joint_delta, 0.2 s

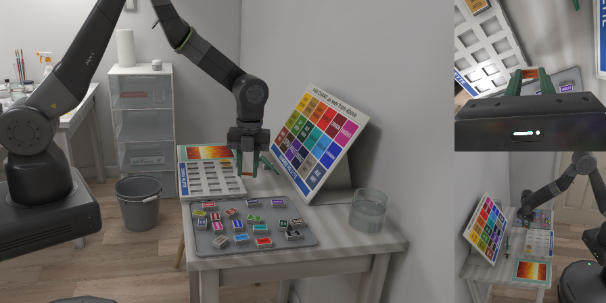R joints 18 46 82 0 52 -67, 543 -230 861, 0 0 -100, 75 -67 0, 30. Torso joints 431. Base. Camera 2 -936 1292, 51 77 -39, 83 -55 2

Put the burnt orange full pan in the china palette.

R444486532500483476496 B500500500
